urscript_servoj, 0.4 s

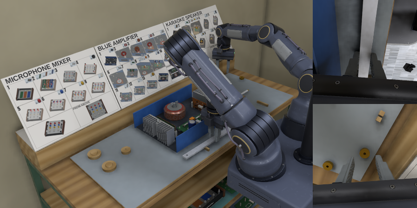R joints 21 68 12 28 -31 79 -132, 655 -414 912, 0 0 -100, 87 49 0, 42. L joints -7 48 23 123 -63 41 -9, 333 49 877, 0 1 -100, -100 4 0, 21. Torso joints 563. Base. Camera -377 949 1730, 65 -55 -51, -67 -74 -6
servoj([0.3608, 1.1878, 0.2089, 0.4966, -0.5388, 1.3848, -2.2988]) # right
rq_move(157) # right
servoj([-0.1251, 0.8330, 0.4072, 2.1468, -1.0958, 0.7098, -0.1541]) # left
rq_move(205) # left
set_torso([0.563])
set_base([0.000, 0.000, 0.0000])

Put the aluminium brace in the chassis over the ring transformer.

servoj([0.3610, 1.1868, 0.2089, 0.4983, -0.5388, 1.3839, -2.2983]) # right
servoj([-0.1181, 0.8052, 0.4311, 2.1471, -1.0600, 0.7332, -0.1812]) # left
rq_move(255) # left
set_base([0.000, 0.000, -0.0001])
